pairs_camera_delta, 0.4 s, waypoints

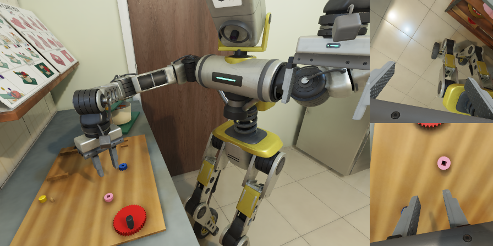R -229 134 548, 3 90 44, -66 35 -66, 36. L 261 -38 359, 3 90 44, -67 -31 67, 110. Base. Camera 441, -3 -90 -44

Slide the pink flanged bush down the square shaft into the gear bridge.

R: position x=+10 y=+46 z=-30 rotation rx=-0.7 ry=-11.9 rz=-5.6 | L: position x=+0 y=+0 z=+0
